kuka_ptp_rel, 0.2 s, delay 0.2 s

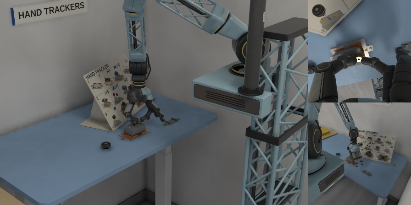R joints -39 54 -30 124 77 25 59, 549 116 906, 0 0 -100, -40 -92 0, 10, tips 0 -19 159, 30 108 170, 0 14 160, -30 107 169. Torso joints 693. Base. Camera -758 1565 1791, 60 -71 -38, -77 -64 0

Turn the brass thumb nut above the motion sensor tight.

PTP_REL {A1 -2.02, A2 1.10, A3 -2.37, A4 -0.25, A5 0.60, A6 2.17, A7 18.42}
GRIP(0.0)
SET_index({index_x 0.0, index_y -0.6, index_z 0.3})
SET_ring({ring_x 0.0, ring_y -1.6, ring_z 0.9})
